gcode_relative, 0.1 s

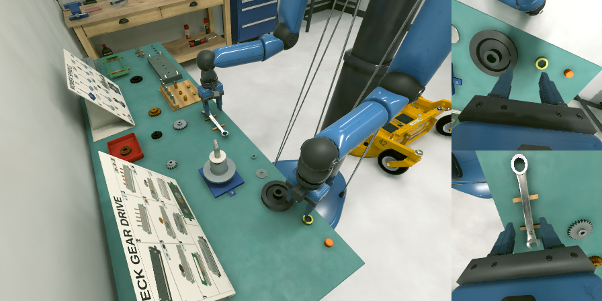R 421 -279 77, 0 0 -100, 100 1 0, 50. L 414 258 77, 0 0 -100, -19 98 0, 53. Base. Camera 720 439 673, -28 -60 -75, -87 49 -7

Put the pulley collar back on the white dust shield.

T2 G91 G1 X-4.7 Y9.0 Z-8.7 A0.0 B0.0 C0.5 S52.7
